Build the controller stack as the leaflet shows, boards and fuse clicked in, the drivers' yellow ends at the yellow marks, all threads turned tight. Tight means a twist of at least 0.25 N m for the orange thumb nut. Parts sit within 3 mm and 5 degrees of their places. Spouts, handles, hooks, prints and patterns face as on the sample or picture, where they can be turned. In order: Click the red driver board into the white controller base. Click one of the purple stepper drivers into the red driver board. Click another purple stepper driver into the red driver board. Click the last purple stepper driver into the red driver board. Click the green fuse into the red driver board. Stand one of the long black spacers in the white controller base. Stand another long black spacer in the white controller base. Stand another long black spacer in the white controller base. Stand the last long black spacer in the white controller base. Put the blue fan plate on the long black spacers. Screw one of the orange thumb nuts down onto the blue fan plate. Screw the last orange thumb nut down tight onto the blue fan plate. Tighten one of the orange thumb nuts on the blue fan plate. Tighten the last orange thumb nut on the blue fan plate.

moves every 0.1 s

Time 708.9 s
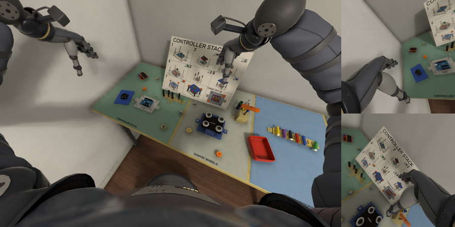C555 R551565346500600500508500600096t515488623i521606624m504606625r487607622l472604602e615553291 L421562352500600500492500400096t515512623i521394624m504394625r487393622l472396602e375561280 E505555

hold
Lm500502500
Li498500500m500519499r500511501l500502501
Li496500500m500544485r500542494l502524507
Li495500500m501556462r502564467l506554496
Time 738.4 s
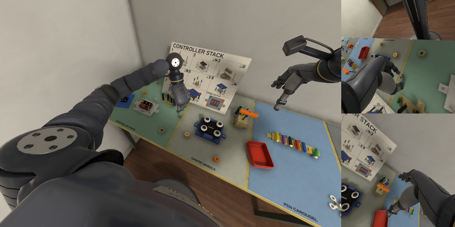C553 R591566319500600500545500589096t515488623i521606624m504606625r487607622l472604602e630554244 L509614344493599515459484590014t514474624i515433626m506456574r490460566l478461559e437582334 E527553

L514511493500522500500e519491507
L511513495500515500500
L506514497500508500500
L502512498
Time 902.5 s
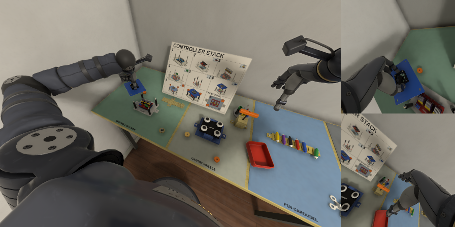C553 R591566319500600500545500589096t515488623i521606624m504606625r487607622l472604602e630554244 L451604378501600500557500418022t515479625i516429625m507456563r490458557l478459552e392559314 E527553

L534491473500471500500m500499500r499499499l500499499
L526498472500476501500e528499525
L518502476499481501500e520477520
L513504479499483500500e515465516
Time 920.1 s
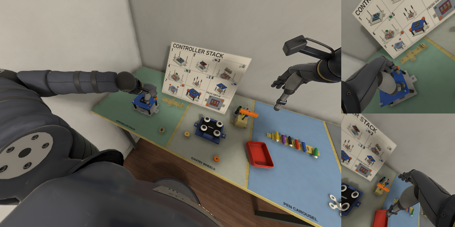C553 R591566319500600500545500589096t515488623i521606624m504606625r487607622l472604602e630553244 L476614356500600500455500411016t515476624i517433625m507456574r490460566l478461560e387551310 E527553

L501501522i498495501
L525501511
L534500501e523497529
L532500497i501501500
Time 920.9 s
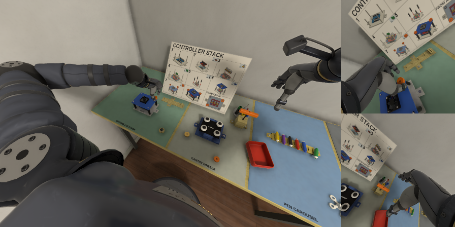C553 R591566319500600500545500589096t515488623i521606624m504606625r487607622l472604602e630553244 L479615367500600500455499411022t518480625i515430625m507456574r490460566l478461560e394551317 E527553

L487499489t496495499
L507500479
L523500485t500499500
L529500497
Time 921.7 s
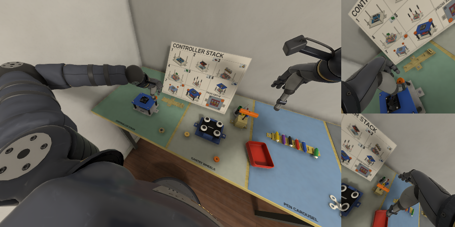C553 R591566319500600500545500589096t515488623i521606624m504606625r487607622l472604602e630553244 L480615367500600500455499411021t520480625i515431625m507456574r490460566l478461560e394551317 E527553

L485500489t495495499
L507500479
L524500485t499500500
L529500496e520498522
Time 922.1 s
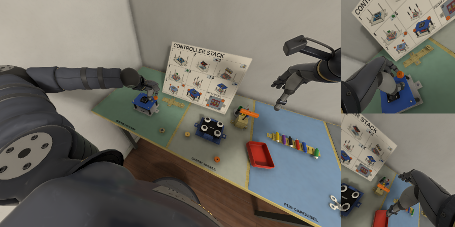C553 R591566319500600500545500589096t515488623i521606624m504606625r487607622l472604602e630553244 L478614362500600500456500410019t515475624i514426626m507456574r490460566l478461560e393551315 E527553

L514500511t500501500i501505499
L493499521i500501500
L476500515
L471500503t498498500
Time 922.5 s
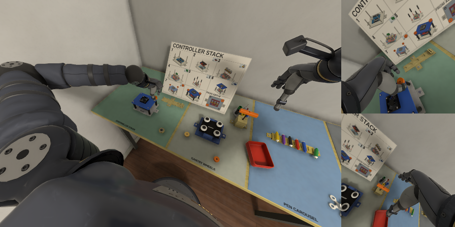C553 R591566319500600500545500589096t515488623i521606624m504606625r487607622l472604602e630553244 L480614367500600500455500411022t518480625i515431626m507456574r490460566l478461560e394551317 E527553

L486500489t496495499
L507501479t499498500
L523500485
L529500496
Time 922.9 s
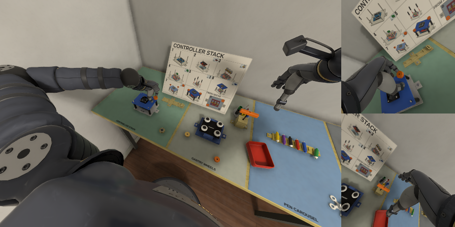C553 R591566319500600500545500589096t515488623i521606624m504606625r487607622l472604602e630553244 L480614362500600500455500410019t515476624i514426626m507456574r490460566l478461560e393551315 E527553

L514500511i501505499
L493500521
L476499515
L471499503
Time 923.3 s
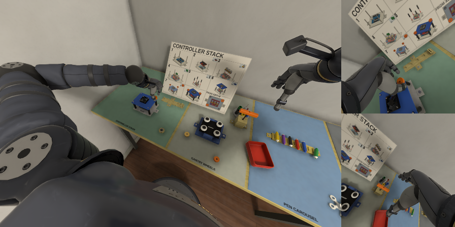C553 R591566319500600500545500589096t515488623i521606624m504606625r487607622l472604602e630553244 L480614367500600500455500411021t518480625i515431625m507456574r490460566l478461560e394551317 E527553

L486500489t496495499
L505501480
L513500490t500499500
L512500504
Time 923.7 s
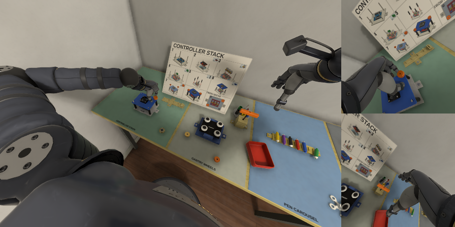C553 R591566319500600500545500589096t515488623i521606624m504606625r487607622l472604602e630553244 L478614363500600500455500411019t515475624i514427626m507456574r490460566l478461560e392551314 E527553

L507501507t501501500
hold
hold
hold
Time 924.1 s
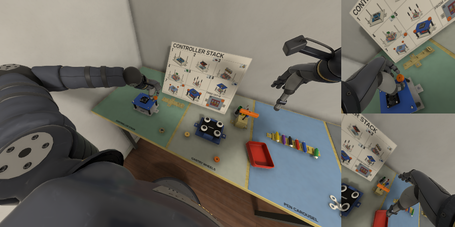C553 R591566319500600500545500589096t515488623i521606624m504606625r487607622l472604602e630553244 L480615364500600500455500411017t515476624i515431625m507456574r490460566l478461560e393552316 E527553

L499499499503500499500t500496500i500504500
L499499499505500498500t500495500
L499500499506500497500i500505500
L499500499505500497500t500495500i500505500
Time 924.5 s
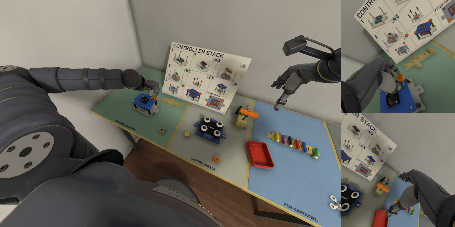C553 R591566319500600500545500589096t515488623i521606624m504606625r487607622l472604602e630553244 L480614365502600505455505411013t515473624i515434625m507456574r490460566l478461560e392552314 E527553

L500500499502501499500t499500500i500505500
L500501500500502500500t500493498i501508498r500500499l501500499
L500501500500505500500t502478492i504523491m500500498r500500497l501500498
L499501500500509500500t505463483i507534482m500500497l501500497
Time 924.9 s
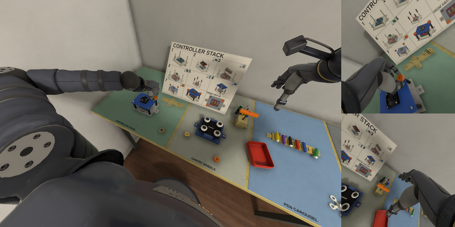C553 R591566319500600500545500589096t515488623i521606624m504606625r487607622l472604602e630553244 L479615364504600508452508413009t515471624i515437625m507456574r490460565l479461559e391552313 E527553

L499500500500515500500t505461481i508537480r500500497
L499500500500520500500t505461481i508537479m500500497r500500497l501500497
L500500500500523500500m500500497r500500497
L500499500500523500500m500500497r500500497l501500498
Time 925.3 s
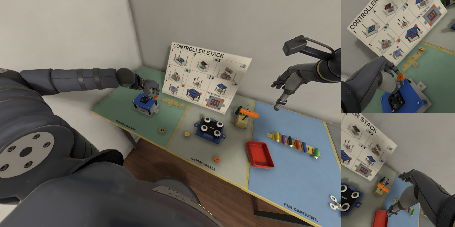C553 R591566319500600500545500589096t515488623i521606624m504606625r487607622l472604602e630553244 L479615365505600506434508425007t516469624i515438625m507456570r490460562l479461556e389552310 E527553

L500500500500523499500m500500497r500500497l500500498
L500500500500524499500
L500500500500524500500m500500497r500499497l500500498e503497505
L501500500500524500500
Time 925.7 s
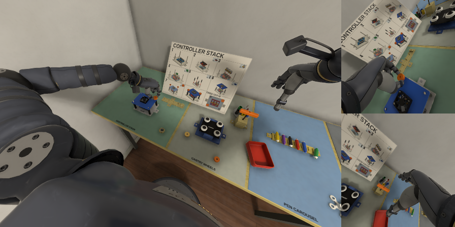C553 R591566319500600500545500589096t515488623i521606624m504606625r487607622l472604602e630554244 L479615365508600504411509456007t516468624i515438625m507456567r491460559l479461553e389551311 E527553

L501500500500523500500m500500497l500499498
L500499499500523500500
L501499499500524500500m500499498r499499499
L501499499500524499500
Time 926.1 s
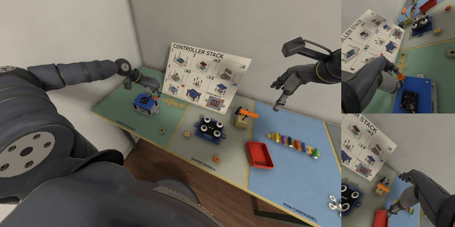C553 R591567319500600500545500589096t515488623i521606624m504606625r487607622l472604602e630554243 L479615365508600501401508488007t516469624i515438625m507456564r490459557l479460552e392552315 E527553

L501499499500524499500t504462481r499499499l500499499e512500514
L501499499500524500500
L501499499500524500500
L501499499500523500500r500498499l500499500
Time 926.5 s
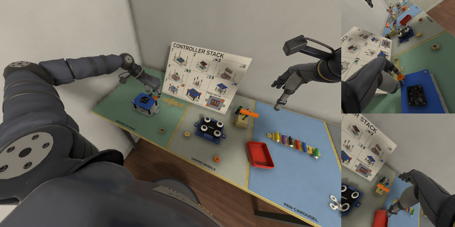C553 R591566318500600500545500589096t515488623i521606624m504606625r487607622l472604602e630553244 L480615365509600498403509522008t516469624i515438625m507455563r490458556l478459551e398552321 E527553

L500499499500523500500
L500499499500523500500
L501499499500523500500e520499515
L501499499500523500500
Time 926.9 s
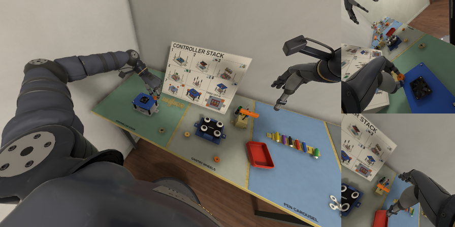C553 R591566319500600500545500589096t515488623i521606624m504606625r487607622l472604602e630554244 L480615365508600495416509553008t516469624i515438625m507455563r490457555l478458551e406553327 E527553

L500499499500524500500
L500499498500523500500
L500500498500523501500
L500499498500523501500
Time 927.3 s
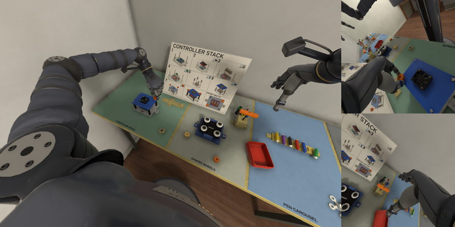C553 R591567318500600500545500589096t515488623i521606624m504606625r487607622l472604602e630554243 L480615365506600493438509578008t516469624i515438625m507455563r490457555l478458551e415554332 E527553

L500499498500524500500e521498510
L500500498500524500500
L500499498500523501500
L499499498500522501500
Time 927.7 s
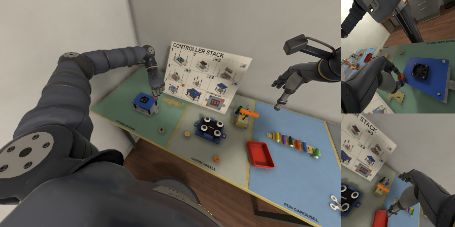C553 R591566318500600500545500589096t515488623i521606624m504606625r487607622l472604602e630553244 L480614364503600491468509594008t518469624i515438625m507455563r490457555l478458551e424553337 E527553

L499499499500514500500
L500500499
Lt498462481i508537479
hold
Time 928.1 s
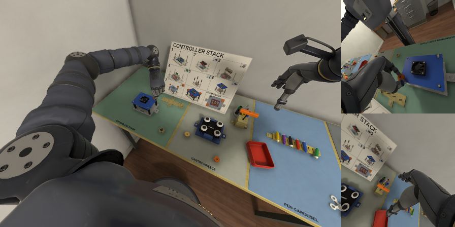C553 R591566319500600500545500589096t515488623i521606624m504606625r487607622l472604602e630553244 L480614364502600491480509598008t520469624i515438625m507455563r490457555l478458551e427554338 E527553

L499499499501501501500
L499499499501508501500
L499500498500515501500e512496504
L499500498500518500500
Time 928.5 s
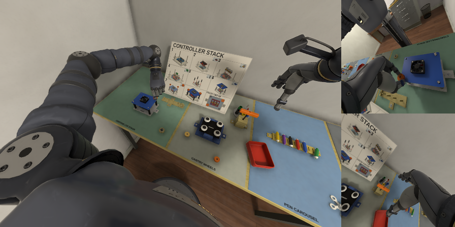C553 R591566319500600500545500589096t515488623i521606624m504606625r487607622l472604602e630553244 L481614364501600491488509599008t520469624i515438625m507455563r490457555l478458551e430553339 E527553

L499499499500517500500t497462481
L499499499500511501500
hold
hold
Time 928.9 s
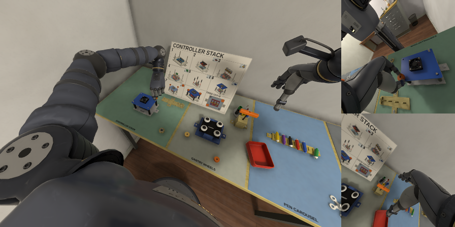C553 R591566319500600500545500589096t515488623i521606624m504606625r487607622l472604602e630553244 L480615364499600491507509599008t520469624i515438625m507455563r490457555l478458551e433553340 E527553

Lt498471488i506530486
L499499499501500500500t498490497i502511497
L498499498505500499500t500501500i500499500
L497499497509499499500t500502500i500498500
L496499498508495500500t499503500i500497500
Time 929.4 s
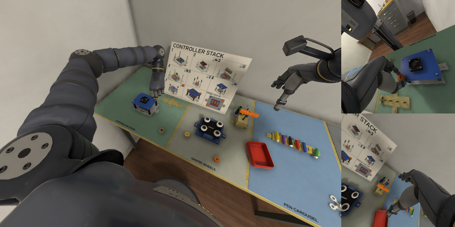C553 R591566319500600500545500589096t515488623i521606624m504606625r487607622l472604602e630553244 L480615364500600497507503600011t521472624i515436625m507455563r490457555l478458551e429552339 E527553

L498499499504488501500t500503500i500496500
L500500500501477500500t497506500i500493500m500502503r500502504l501502504
L500501501500467500500t496505500m500502507l500501503e477500491
L499501501500459500500t496503500m499501508r500502507l501502506
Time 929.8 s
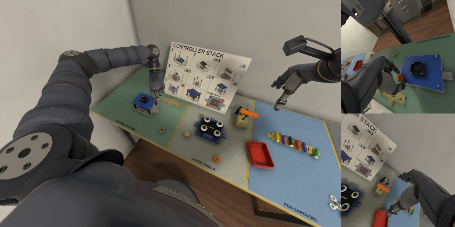C553 R591566319500600500545500589096t515488623i521606624m504606625r487607622l472604602e630553244 L480614364499600501476499597019t518477624i515430625m507457566r490458559l478460553e422552337 E527553

L499499500500454499500t497501500m499500506
L500499499500452499500m500499505r500500503l500500503e461497479
L499500500500451500500m500500502r500500502l500500502
L500500500500451500500m500500502r500500502l500500502
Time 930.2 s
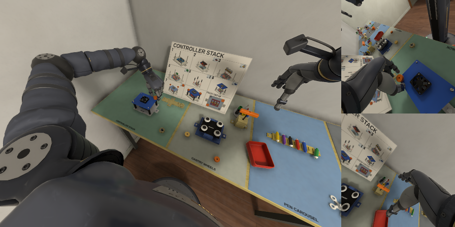C553 R591566319500600500545500589096t515488623i521606624m504606625r487607622l472604602e630553244 L480614364499600500426499567021t516478624i515429625m506457573r490459563l478460557e408551329 E527553

L500500500500451499500r500500502l501501502
L500499500501452499500m500500501r500500502
L499499500501454500500
L500499499500457499500r500501501e480495481
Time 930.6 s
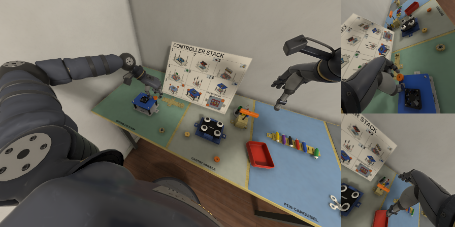C553 R591566319500600500545500589096t515488623i521606624m504606625r487607622l472604602e630553244 L479614364499600500400499494021t515478624i515429625m506457574r490459566l479461559e395551318 E527553

L501500499500461499500
L501500500500463500500
L500501500500464500500
L500500500500465500500
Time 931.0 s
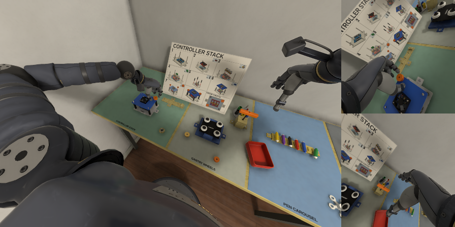C553 R591567319500600500545500589096t515488623i521606624m504606625r487607622l472604602e630554244 L480615364500600500418499443021t515478624i515429625m506457574r490460566l479461559e391550313 E527553

L500500500500466500500
L500499501500469500500
L500499501500476500500
L500499501500485500500
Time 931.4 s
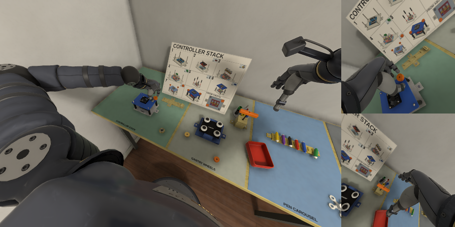C553 R591567319500600500545500589096t515488623i521606624m504606625r487607622l472604602e630554244 L479615364500600499450499414021t515478624i515429625m506457574r490460566l479461559e392551315 E527553

L500500501500493500500
hold
L500500500
hold
hold
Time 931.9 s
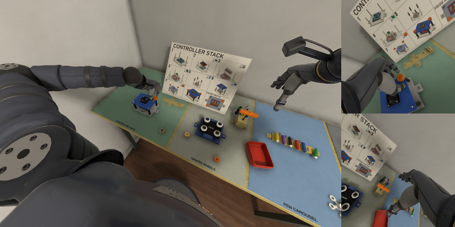C553 R591567319500600500545500589096t515488623i521606624m504606625r487607622l472604602e630554244 L479615364500600499455499411021t515478624i515429625m506457574r490460566l479461559e393551316 E527553

L500501500503500499500t500495500i500504500
L500501499506500498500
L500501498506500497500
L499501498505500497500t500496500i500504500
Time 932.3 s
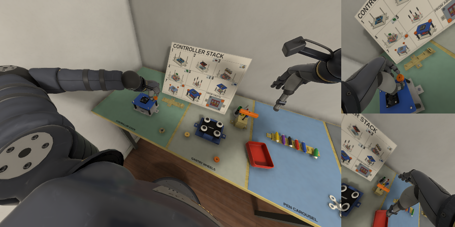C553 R591567319500600500545500589096t515488623i521606624m504606625r487607622l472604602e630554244 L480615364502600506455506411014t515474624i516432625m506457574r490460566l479461559e392552315 E527553

L499500500503501499500t500496500
L500500500501502500500i500504500
L500500500500505500500t500496500i500504500
L500500500500509500500t500501500i500504500
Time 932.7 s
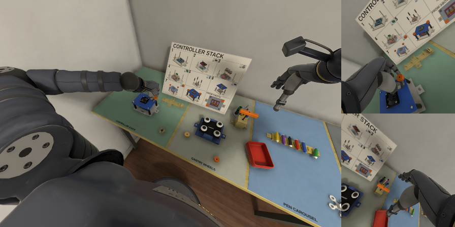C553 R591567319500600500545500589096t515488623i521606624m504606625r487607622l472604602e630554244 L479615364504600508450509414010t515471625i515435626m506457574r490460566l479461559e391552313 E527553

L499500501500516500500t500492498i501507498
L499501501499522500500t502477492i504522492m500500497r500500497l500499498
L499500501499525500500t503463483i506534483l501500497
L500500501500526500500t503461481i507537480m500500497r500500497
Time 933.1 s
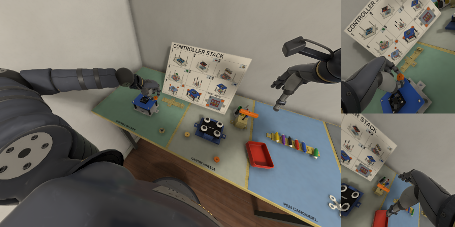C553 R591567319500600500545500589096t515488623i521606624m504606625r487607622l472604602e630554244 L479616365506600505426508433007t517468624i517436625m506457571r490460564l479461557e389551311 E527553

L500500501501526500500i506538479m500500497r500500497l501499498
L500499501500526500500m500500497r500500497l501500498
L501499501500526500500m500500497l500500498
Re501500500 L501500500500527499500t498463481m500500497r500500497l500500498e507497509
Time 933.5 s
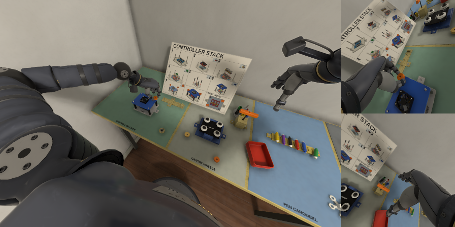C553 R591567319500600500545500589096t515488623i521606624m504606625r487607622l472604602e630554244 L479616365507600503409508460006t522467624i515437625m506456568r490460561l479461555e389551312 E527553

L502500499500527499500
L502499499500527500500t494464482i508538479m500500497r500499497l500499498
L502499499500527500500
L502499498500525499500t493464482m500500497l500499498
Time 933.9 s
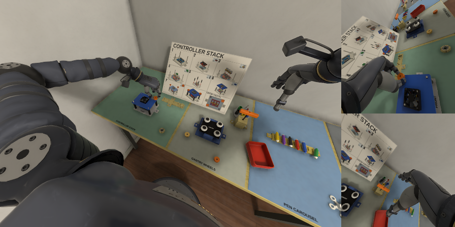C553 R591566319500600500545500589096t515488623i521606624m504606625r487607622l472604602e630553244 L479615365509600501400509497005t524467623i515437625m507456565r490460558l479460553e394551316 E527553

L502499498500516499500
L502499498500507500500t491465482m500499498r500499499
hold
Lt489464482i508538478l500499499
Lt496472488i506531486
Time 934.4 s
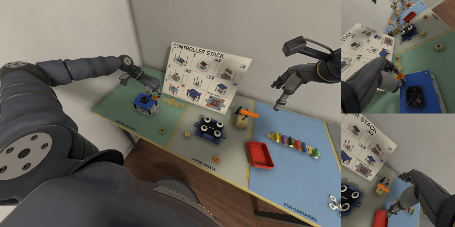C553 R591566319500600500545500589096t515488623i521606624m504606625r487607622l472604602e630553244 L480615365509600499401509511006t525467623i515437625m507455563r490459557l478459551e396551319 E527553

L501499499t496490497i502511497
L500499499500500500500t500501500i500499500l500501501
L499496499t499502500i500497500
L499492499t499503500i500496500
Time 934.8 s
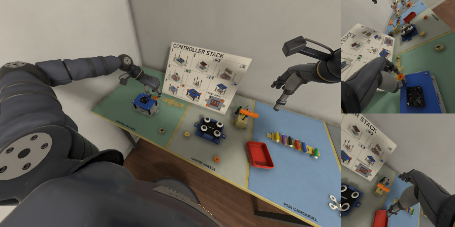C553 R591566319500600500545500589096t515488623i521606624m504606625r487607622l472604602e630553244 L479614365509600499401509511010t526469624i515434625m507455563r490459557l478459552e396551319 E527553

L500489500t499503500i500496500
L500489500500499500500t495509500i500494500m500501505r500500503l501501503
L500493500500496500500t493507500i500496500m500501506r500501504
L500498499500491501500t492505500m500499507r500501507
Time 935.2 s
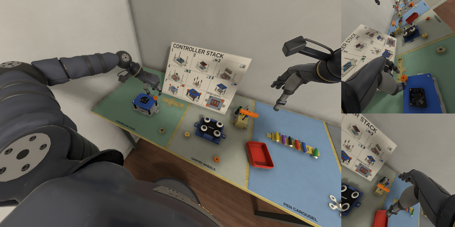C553 R591566319500600500545500589096t515488623i521606624m504606625r487607622l472604602e630553244 L480611366509600500401509508018t521476624i515429625m507456566r490459559l478460554e395551318 E527553

L500500498500481502500m500500506l501502503
L500500498500472502500t497501500m500500505r500500504l501502503
L500499498500468502500m500500502
L501499499499467502500t499500500m500500502r500500502
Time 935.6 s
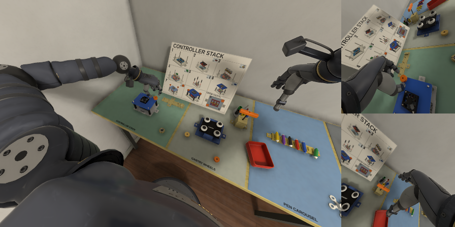C553 R591566319500600500545500589096t515488623i521606624m504606625r487607622l472604602e630554244 L479611365505600502406506467020t516478624i515429625m507456572r491460565l479462557e391550313 E527553

L501500499499466502500l500499501
L501500499499466502500
Re501500500 L501499499498466502500e503496504
L501498500498467502500l500500501
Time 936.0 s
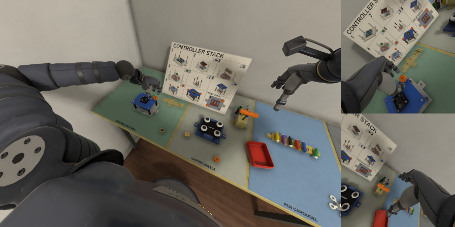C553 R591566319500600500545500589096t515488623i521606624m504606625r487607622l472604602e630553244 L480610364501600501432502427020t516477624i515429625m507456574r491460566l479461558e390549312 E527553

L501498501499470501500l500500501
L500500501499478501500
L500500500499487500500
L500500500500494500500
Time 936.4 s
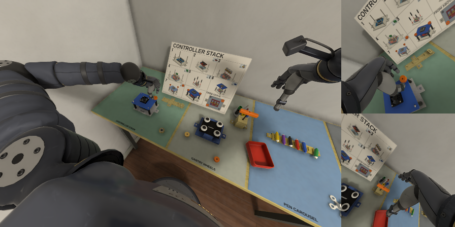C553 R591566319500600500545500589096t515488623i521606624m504606625r487607622l472604602e630553244 L480610364500600500455500411020t516477624i515429625m507456574r491460566l479461559e393549315 E527553

hold
hold
hold
L500502500
L500504500499500500500
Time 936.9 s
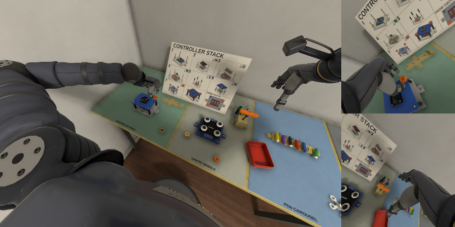C553 R591566319500600500545500589096t515488623i521606624m504606625r487607622l472604602e630553244 L480611365500600501455501411020t516477624i515429625m507456574r491460566l479461559e393549316 E527553

L500507500
L500509500
L500509500
L500506499
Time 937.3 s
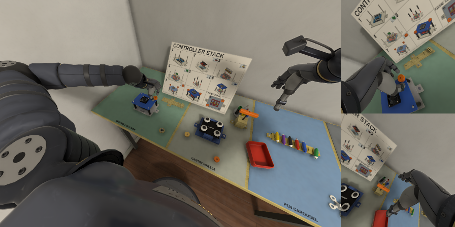C553 R591566319500600500545500589096t515488623i521606624m504606625r487607622l472604602e630553244 L480614365500600500455500411020t516477624i515429625m507456574r491460566l479461559e393549316 E527553

L500503499
hold
L500500500
hold
Lt499497500i500503500
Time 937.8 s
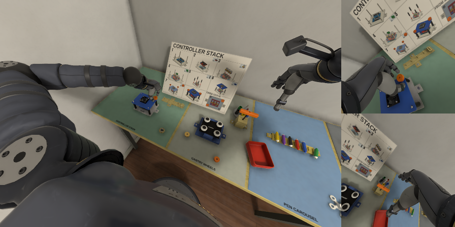C553 R591566319500600500545500589096t515488623i521606624m504606625r487607622l472604602e630553244 L480615364500600500455500411020t516477624i515429625m507456574r491460566l479461559e393550316 E527553

L500500500502500499500i500504500
L499500500505500498500i500504500
L499501499506500497500t500497501i500504500
L499500498505500497500i500504500
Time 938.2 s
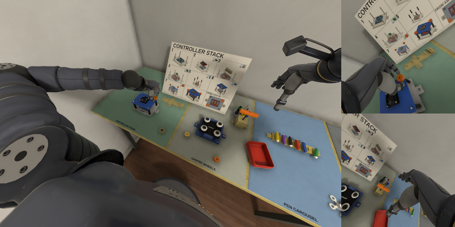C553 R591566319500600500545500589096t515488623i521606624m504606625r487607622l472604602e630553244 L480615365503600506455507411014t515474624i515433625m507456574r491460566l479461559e392550315 E527553

L500500499502501498500t500497500i500504500
L500500500500502500500t500495500i500504500
L500500500500505500500t500495500i499500500
L500500500500509500500t501493498i501507498
